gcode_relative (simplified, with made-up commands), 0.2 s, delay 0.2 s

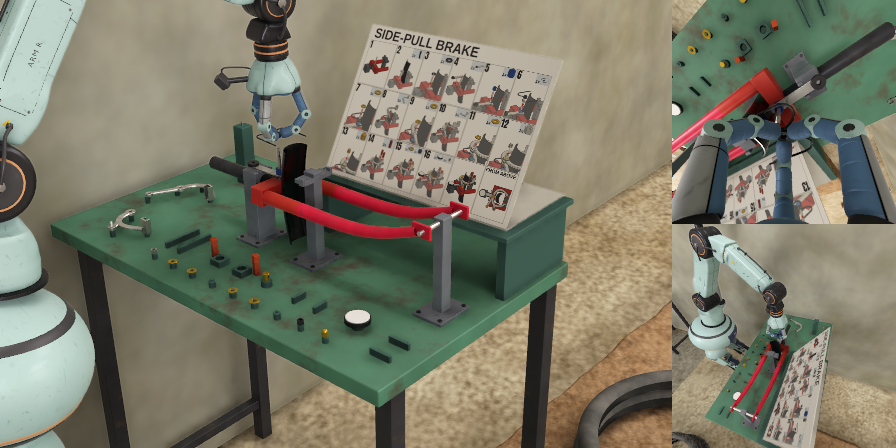R 445 -199 216, 1 0 -100, 98 21 1, 10, tips 0 -13 132, 11 6 132, -11 6 132. Base. Camera -912 -1121 826, 78 46 -43, 50 -87 -3

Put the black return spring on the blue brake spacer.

G91 G1 X-0.5 Y-0.1 Z0.1 A0.0 B0.0 C0.0 S0.0
